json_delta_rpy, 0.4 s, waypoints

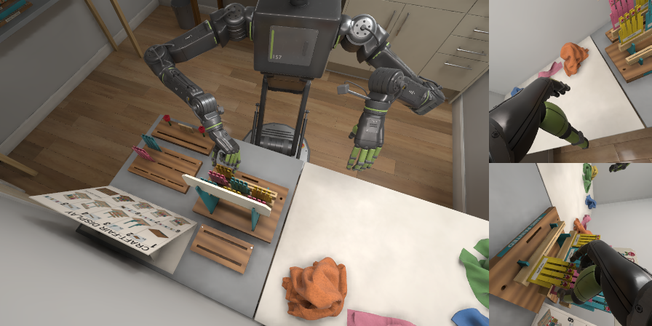R 534 -159 158, 63 -12 -77, 17 98 -1, 41, tips 15 9 124, 15 85 125, 7 43 74, -10 40 65, -21 39 59. L 435 250 235, 0 0 -100, -100 0 0, 96, tips 15 12 123, 21 -106 124, 4 -106 125, -13 -107 122, -28 -104 102. Base. Camera 870 13 876, -45 -13 -88, -21 98 -3

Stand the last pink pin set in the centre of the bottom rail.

{"right": {"position": {"x": 0.0, "y": -3.0, "z": 24.5}, "grip": 0.43, "thumb": {"thumb_x": 0.0, "thumb_y": -0.7, "thumb_z": 0.0}, "index": {"index_x": 0.0, "index_y": 1.6, "index_z": 0.0}, "middle": {"middle_x": 0.0, "middle_y": -0.1, "middle_z": 0.1}, "ring": {"ring_x": 0.0, "ring_y": -0.1, "ring_z": -0.2}, "little": {"little_x": 0.0, "little_y": 0.1, "little_z": 0.6}}, "left": {"rotation": {"roll": 0.1, "pitch": 0.0, "yaw": 0.0}}, "base": {"forward": 0.2, "left": 0.2, "turn_left": 0.0}}
